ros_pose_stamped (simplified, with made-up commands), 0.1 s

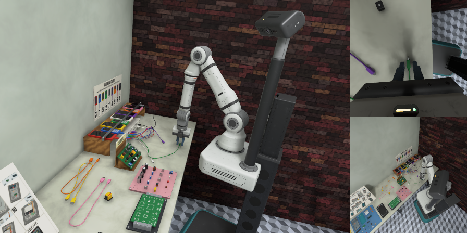R 393 -53 817, 5 -15 -99, -96 -28 -1, 22. Base. Camera -156 1207 1549, 40 -84 -37, -87 -47 12
pose: {position: {x: 0.3927, y: -0.0528, z: 0.8171}, orientation: {x: 0.797, y: -0.598, z: 0.067, w: 0.046}}
gripper: {position: 0.0220}
base: {forward: 0.0000, left: 0.0000, turn_left: 0.000}

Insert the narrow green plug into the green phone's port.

pose: {position: {x: 0.3919, y: -0.0538, z: 0.8129}, orientation: {x: 0.797, y: -0.599, z: 0.067, w: 0.046}}
